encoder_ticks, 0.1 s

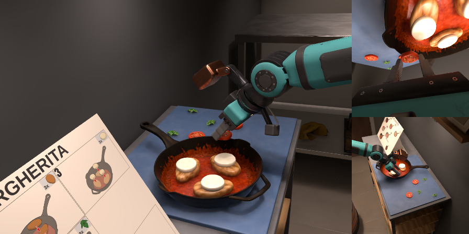R joints -3 -1 111 0 32 0, 765 36 97, 62 3 -79, -6 100 -1, 41. Camera 294 636 518, 66 -61 -44, -71 -70 -8
2014,2034,3308,2045,2414,2046,41

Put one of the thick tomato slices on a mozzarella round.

1978,2006,3347,2047,2405,2055,39
